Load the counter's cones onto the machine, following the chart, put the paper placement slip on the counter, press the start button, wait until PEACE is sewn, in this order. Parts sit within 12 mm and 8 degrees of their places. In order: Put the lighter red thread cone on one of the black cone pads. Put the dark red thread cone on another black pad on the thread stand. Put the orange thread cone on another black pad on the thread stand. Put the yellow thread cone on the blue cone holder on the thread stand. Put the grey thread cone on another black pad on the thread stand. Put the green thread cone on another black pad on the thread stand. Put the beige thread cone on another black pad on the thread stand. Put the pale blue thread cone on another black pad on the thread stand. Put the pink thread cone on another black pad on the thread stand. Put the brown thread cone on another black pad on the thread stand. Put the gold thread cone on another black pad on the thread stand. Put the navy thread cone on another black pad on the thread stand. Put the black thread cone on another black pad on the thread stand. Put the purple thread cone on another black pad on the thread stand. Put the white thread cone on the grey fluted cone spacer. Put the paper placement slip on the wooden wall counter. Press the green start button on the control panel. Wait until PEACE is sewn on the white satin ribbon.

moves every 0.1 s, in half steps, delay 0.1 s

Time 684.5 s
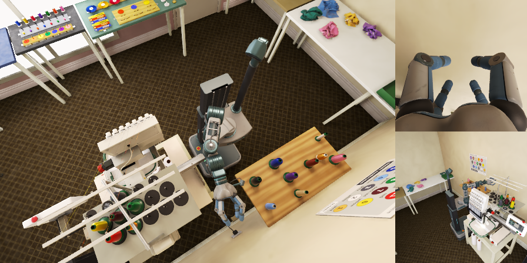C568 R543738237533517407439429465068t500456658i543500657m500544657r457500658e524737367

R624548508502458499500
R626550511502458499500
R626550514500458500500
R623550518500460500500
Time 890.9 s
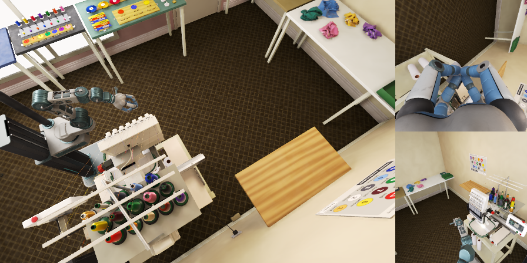C568 R389796417566573515566452443007t500486654i510500653m500512654r489500653e276738390

hold
R500500500
hold
B504500501
B511500502
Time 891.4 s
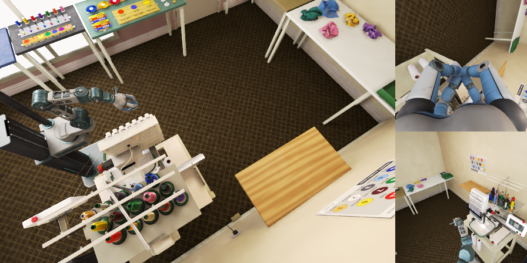C568 R389796417566573515566452443007t500486654i510500653m500512654r489500653e276738390

B518500504
B525500505
B533500507
B540500508
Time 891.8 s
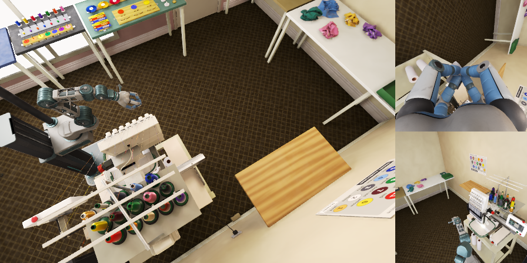C568 R396796423566573516567452443007t500486654i510500653m500512654r489500653e282738394

B546501510
B551501511
B556501510
B560501510
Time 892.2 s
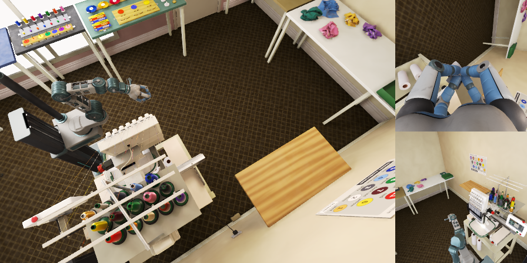C568 R413796438566573518569452446007t500486654i510500653m500512654r489500653e299738405

B564501512
B567501512
B569501513
B570501513
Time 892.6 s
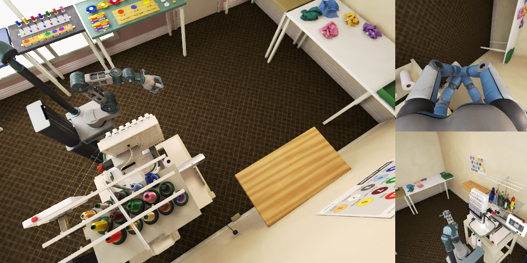C568 R435796459565573521571452448007t500486654i510500653m500512654r489500653e322738422

B570501513
B570501513
B569501514
B567501513
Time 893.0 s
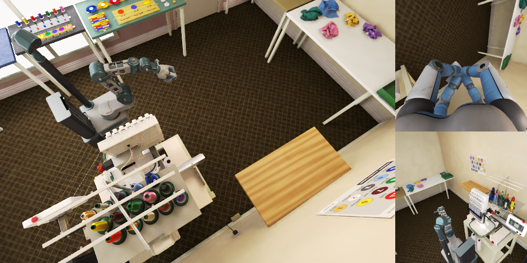C568 R458796484564573523573452451007t500486654i510500653m500512654r489500653e346738441

B564501512
B560501511
B556500510
B552500509
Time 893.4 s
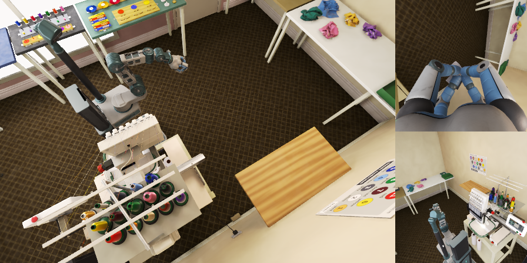C568 R478796506563573526575452454007t500486654i510500653m500512654r489500653e368738460

B546500510
B539500509
B533500507
B526500506
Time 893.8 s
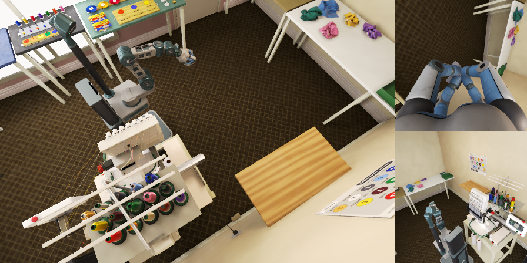C568 R491796522562573527576452456007t500486654i510500653m500512654r489500653e384738474

B519500504
B511500502
hold
hold
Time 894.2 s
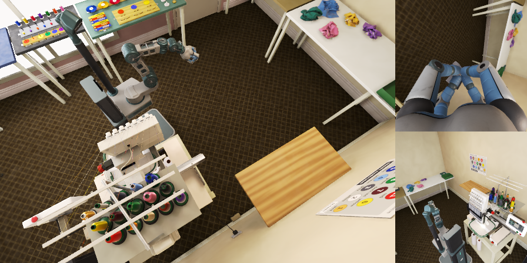C568 R496796528562573528576452457007t500486654i510500653m500512654r489500653e390738480

hold
hold
hold
B502500498
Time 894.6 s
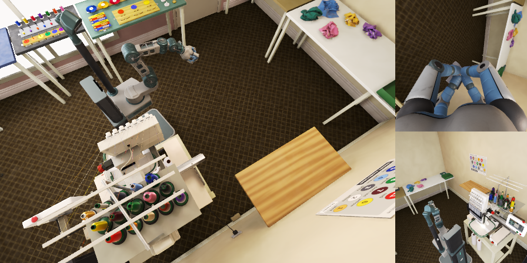C568 R495796528562573528576452457007t500486654i510500653m500512654r489500653e390738480

B507500492
B515500483
B522499474
B529499466
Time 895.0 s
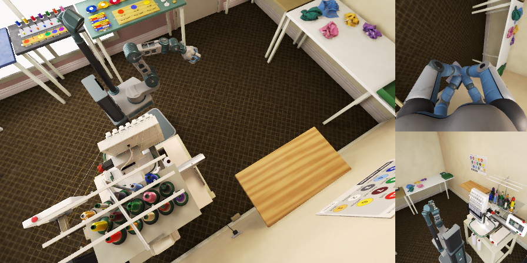C568 R501796526563573526575452454007t500486654i510500653m500512654r489500653e393738481

R501500497 B536499461
B542498455
B547498447
R504502498 B553497442
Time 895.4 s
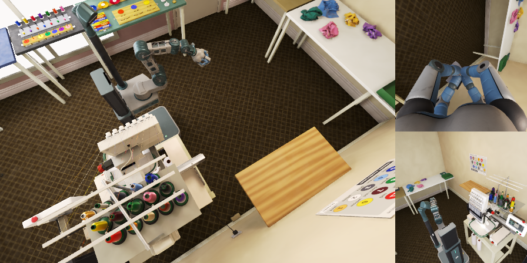C568 R519796518565573519569452446007t500486654i510500653m500512654r489500653e408738486

B558497437
B561496433
R502500499 B564496429
B567495427
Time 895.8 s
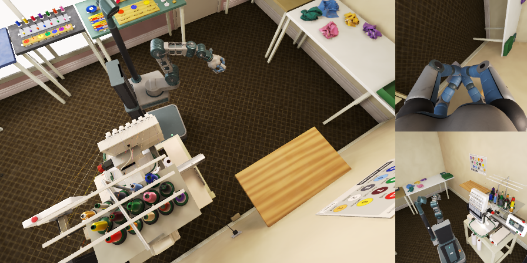C568 R553796497568573504556452432007t500486654i510500653m500512654r489500653e433738490

R501500499 B570495425
B571495424
B571495424
B570494423
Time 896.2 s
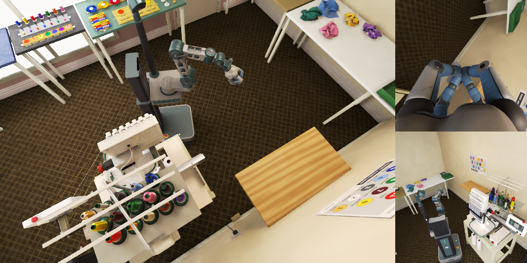C568 R583796468567573488539452421007t500486654i510500653m500512654r489500653e465738488

B569495425
B567495429
B564495431
B561495433
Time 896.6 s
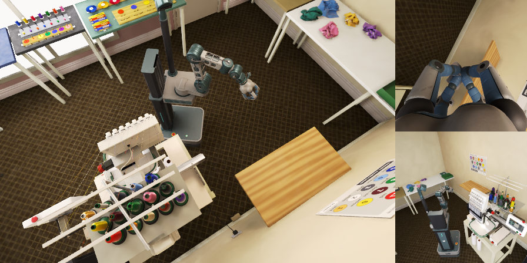C568 R605796432562573473519452414007t500486654i510500653m500512654r489500653e495738480

B557496440
B553497446
B547497450
B541497455
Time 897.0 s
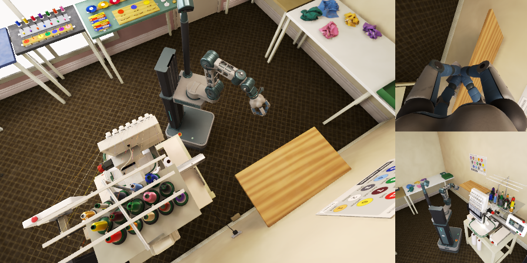C568 R616796400556573462503452412007t500486654i510500653m500512654r489500653e518738467

B535498463
R500498502 B529498472
B522499479
B514499487
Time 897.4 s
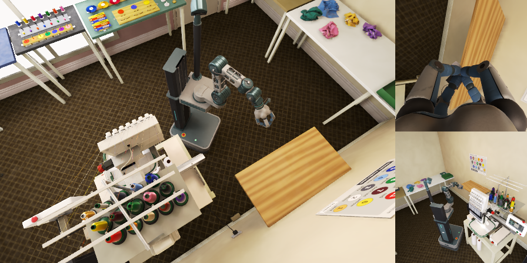C568 R620796380551573455493452413007t500486654i510500653m500512654r489500653e532738456

R500500504 B507499494
hold
hold
R498498500
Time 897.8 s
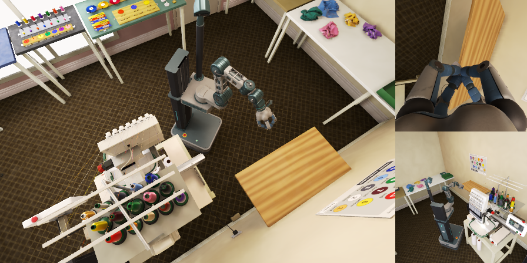C568 R622796377551573455492452413007t500486654i510500653m500512654r489500653e535738454

hold
R500500500
hold
hold
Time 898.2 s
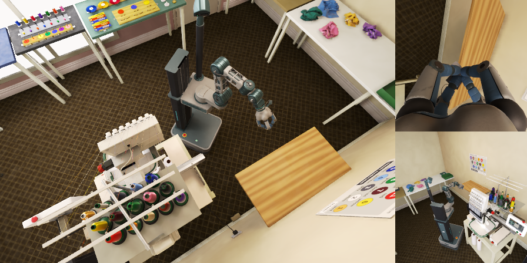C568 R621796377551573455491452413007t500486654i510500653m500512654r489500653e535738454

hold
R500500498 B500500500
R499502484502502502500
R499504466504504504500
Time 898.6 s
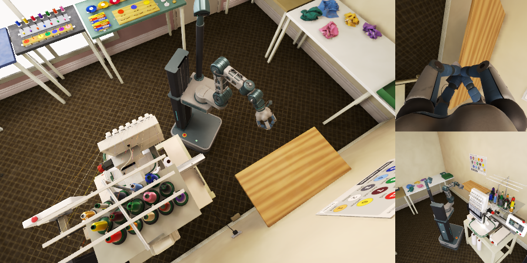C568 R621796377550573455491452413007t500486654i510500653m500512654r489500653e535738454

R499508444507506507500
R494510423507508509500
R488516403507510509500
R483522388507514507500
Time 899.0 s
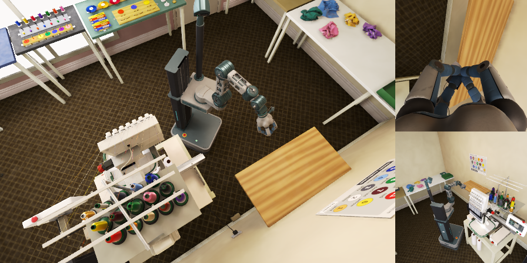C568 R620798363544578456490456411007t500486654i510500653m500512654r489500653e541737446

R478528380506516504500
R474530379506516504500
R472530381504516502500
R472532381502516502500
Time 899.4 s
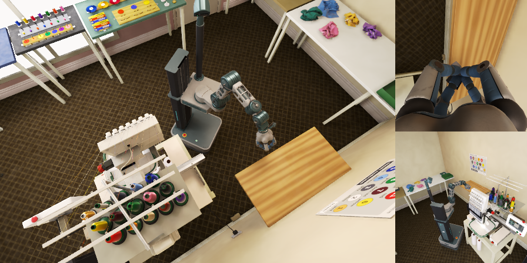C568 R615804339536583456481460410007t500486654i510500653m500512654r489500653e550738427

R470534381502516502500
R468534383500516500500
R465534385498514500500
R465534391498514500500
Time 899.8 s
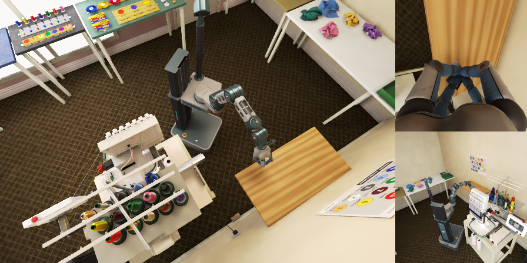C568 R608811314529584454472462412007t500486654i510500653m500512654r489500653e554744408

R470532405498512498500
R476530426496510498500
R485534459
R497542486
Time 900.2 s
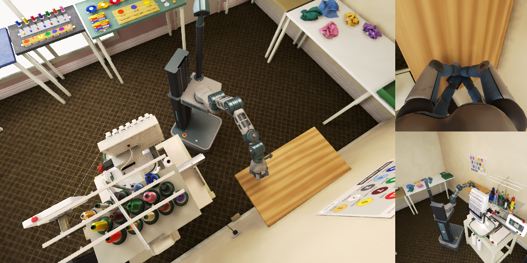C568 R602818296526584452465461415007t500486654i510500653m500512654r489500653e555754393

R502540498
R502532502
R500520502
R500512502
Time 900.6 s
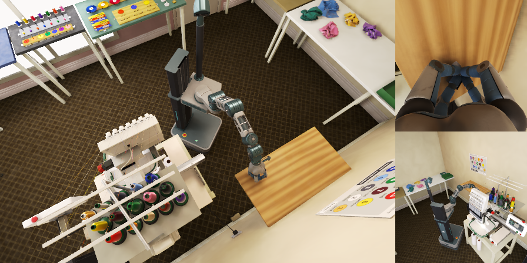C568 R602826295526583451465461415007t500486654i510500653m500512654r489500653e556756391

R500506500
hold
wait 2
Rt500501500i498500499m500496498r503500499
Rt500497502i505500502m500503501r496500501
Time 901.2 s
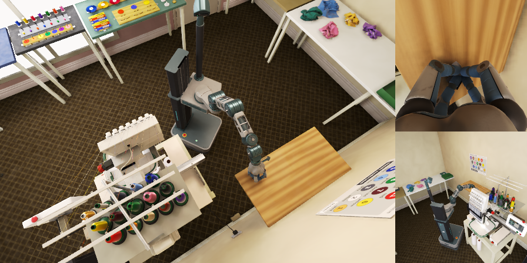C568 R602828295526583450465460415007t500486654i510500653m500512654r489500653e556756391

Rt500492503i512500504m500510503r489500503
Rt500490503i514500505m500512504r487500504
hold
Rt500494502r494500502
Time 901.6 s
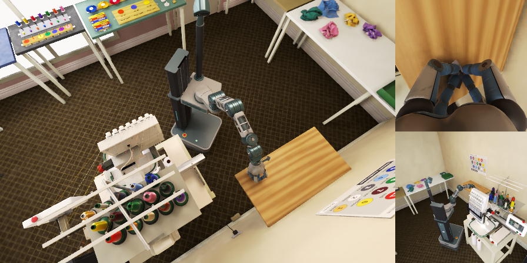C568 R602827295526583450465460415019t500481656i519500656m500519656r481500656e556756391

Rt500495501r496500501
Rt500495502r496500501
Rt500494502r495500502
hold
Rr495500502
R502504500t500495502
R504492498t500495502
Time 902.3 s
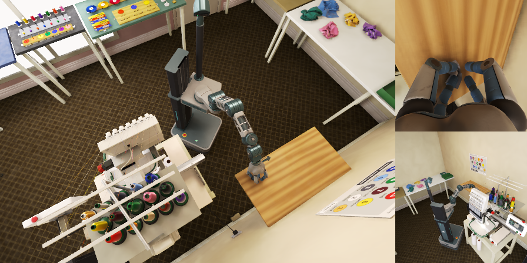C568 R602827294526583450464460415029t500476657i525500658m500524658r477500657e556756391

R506474495t500495502
R504450494t500498501r499500500
R500438500t500502499r502500499
R495446512496500498500t500504499
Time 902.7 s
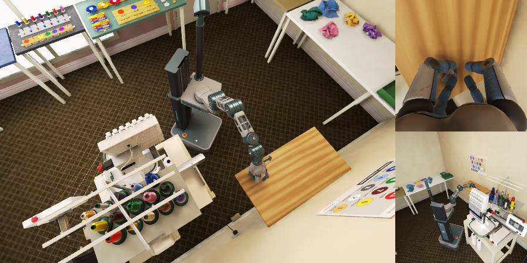C568 R603821294526583450465460415033t500471659i525500658m500524658r473500658e556756391

R490460525492498495500
R484452547489494493500
R479432562485492491500
R474412574481490490500
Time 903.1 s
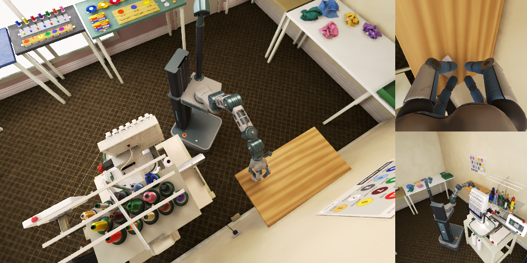C568 R601811299529579447465457417030t500475658i525500658m500524658r475500658e552749398

R469402582481488488500
R465400585479486486500
R459402589477486484500
R454408593475486482500
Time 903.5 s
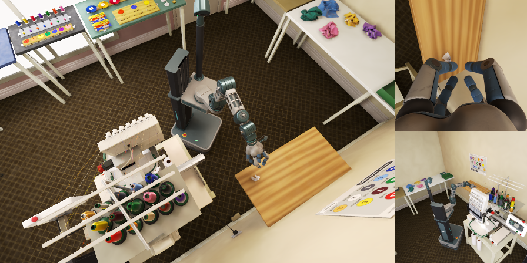C568 R595791315541567438467448421030t500475658i525500658m500524658r475500657e541738421

R448416594474484480500
R444424598472484478500e440522615
R442432596470484473500
R447446588474484474500
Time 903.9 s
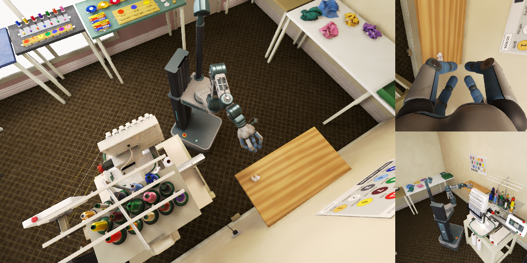C568 R585772335556547432467437430030t500475658i525500658m500524658r475500657e529739447

R454460572478484478500
R466474551483488483500
R477482534489490487500
R488490519495494494500
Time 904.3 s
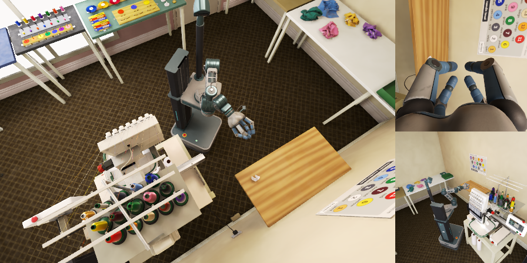C568 R576763351568525431462432438030t500475658i525500658m500524658r475500657e523747462

hold
hold
hold
hold
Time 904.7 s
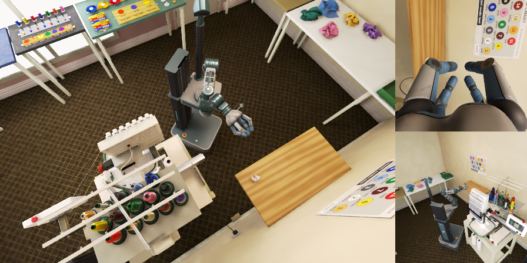C568 R574761353571521432462431439030t500475658i525500658m500524658r475500657e522748464

hold
hold
B496500504
B489500511
B481500519
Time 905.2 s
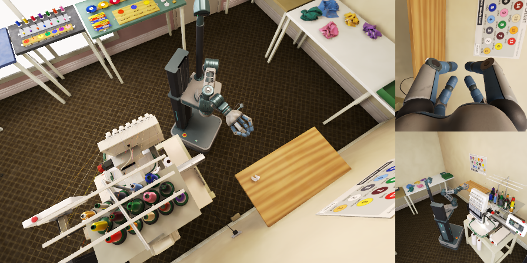C568 R575761354571521433462431438030t500475658i525500658m500524658r475500657e521748464

B474499525
R500500502 B467499532
B460499537
B454498543
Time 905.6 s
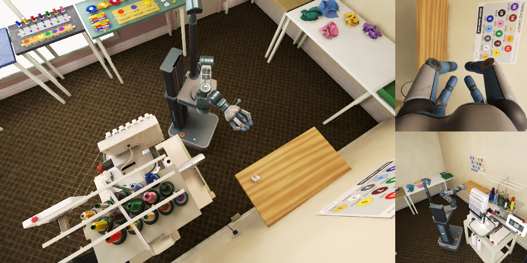C568 R574761365576521439467431435030t500475658i525500658m500524658r475500657e512748470

R498498500 B448498551
B444497556
B439497560
R499500502 B436496563
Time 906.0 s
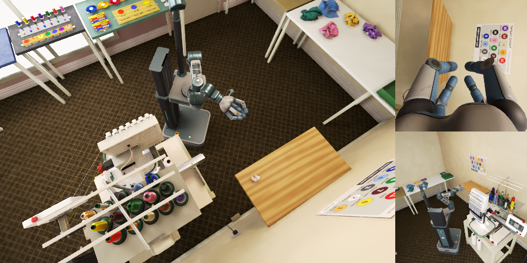C568 R569761385585521451477431431030t500475658i525500658m500524658r475500657e491748480

B433496565
R500500500 B431496567
B430496568
B430495569
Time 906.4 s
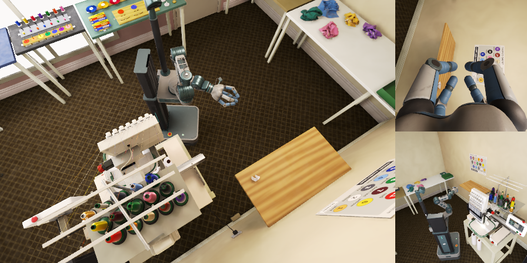C568 R557761412593521469491431428030t500475658i525500658m500524658r475500657e462748489

B430495569
B432495566
B435496563
B438496559
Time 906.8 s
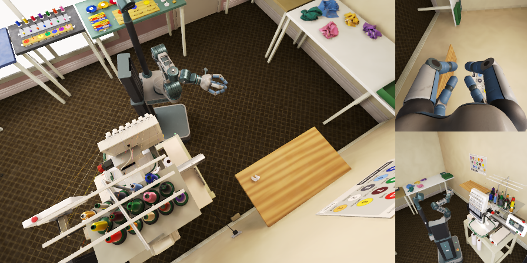C568 R540761436597521489507431428030t500475658i525500658m500524658r475500657e431748491

B441496556
B446497552
B452497546
B458498541
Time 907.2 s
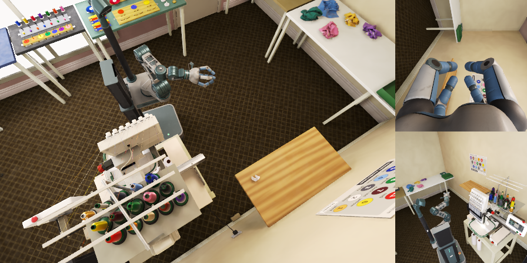C568 R521761453598521507520431430030t500475658i525500658m500524658r475500657e404748488

B464498535
R502500499 B470498527
B478499519
B486499510
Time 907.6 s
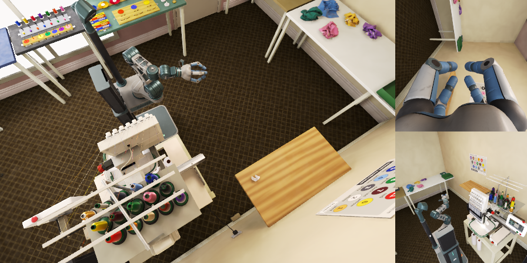C568 R508761462596521519528431433030t500475658i525500658m500524658r475500657e388748483

R502502499 B493499505
B496499502
B491499500
B482499498
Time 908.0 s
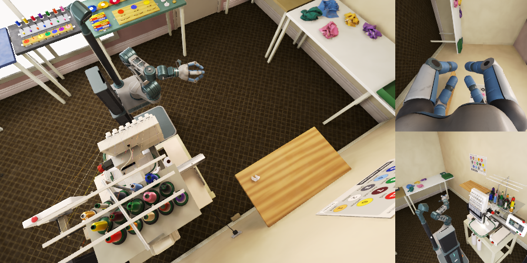C568 R505761462596521520529431434030t500475658i525500658m500524658r475500657e384748481

B473499494
B466500489
B459500485
B452501484
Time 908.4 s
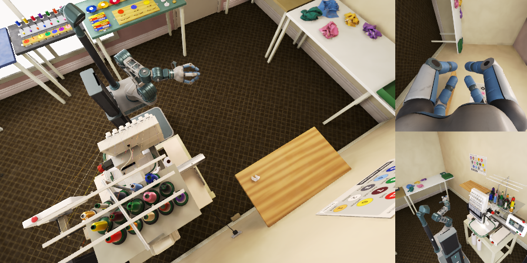C568 R495761457596521520529431434030t500475658i525500658m500524658r475500657e374748476

B445501483
R499498498 B440501483
B436502484
B434502483
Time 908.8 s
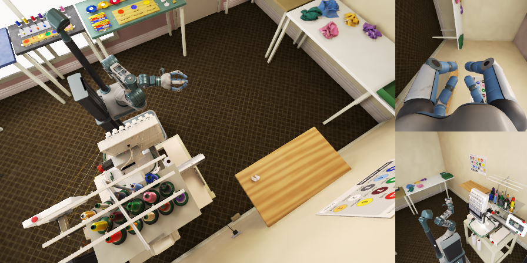C568 R475761441596521518527431433030t500475658i525500658m500524658r475500657e354748464

B432502485
B431502486
B431502486
B432502487
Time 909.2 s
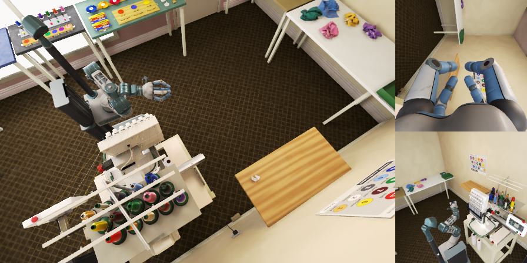C568 R447761422597521513524431432030t500475658i525500658m500524658r475500657e328748449

B434502489
B438502491
B443502492
B448502494
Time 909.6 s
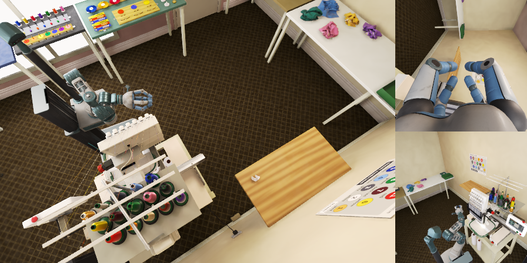C568 R420761403597521510522431431030t500475658i525500658m500524658r475500657e302748436

B454501495
B461501497
B469501497
B477501497
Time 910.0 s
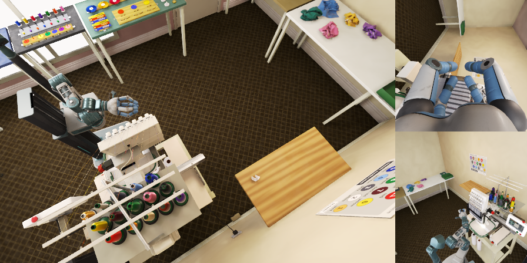C568 R402761393597521508520431430030t500475658i525500658m500524658r475500657e284748427

B485501499
hold
hold
hold
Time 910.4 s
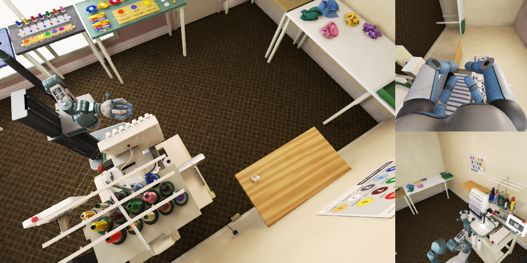C568 R393761389598521507520431430030t500475658i525500658m500524658r475500657e277748424

hold
hold
hold
hold
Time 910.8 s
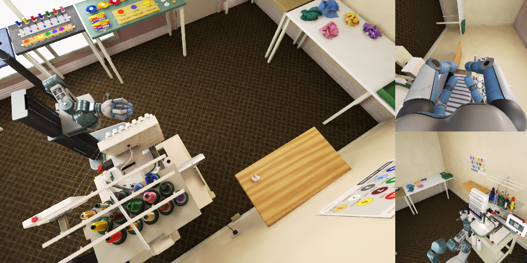C568 R394761389598521507520431430030t500475658i525500658m500524658r475500657e277748424

hold
Rt500502500r501500501 B500500500
Rt500513500i499500503m500500503r500500504
Rt500535495i502500508m500503508r500500508
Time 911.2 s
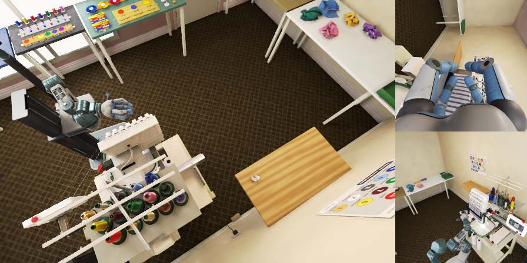C568 R394761389598521507520431430029t500477658i525500658m500524658r475500658e277748424

Rt500548486i505500510m500506510r498500509
Rt500540484i500500507m500500507r501500506
Rt500522487i497500502r503500502
Rt500508494m500495500r505500500
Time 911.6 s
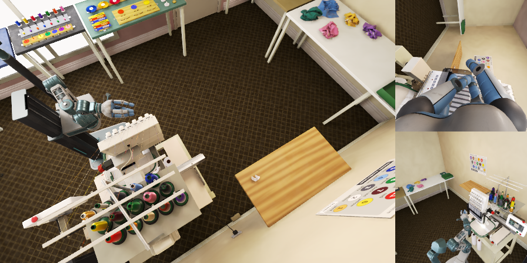C568 R394761389598521507520431430000t500520649i528500668m500531668r474500667e277748424

Rt500505496m500498500r501500500
Rt500501499i490500493m500489493r508500494
Rt500490505i495500482m500489479r504500482
Rt500484507i497500466m500486462r504500465
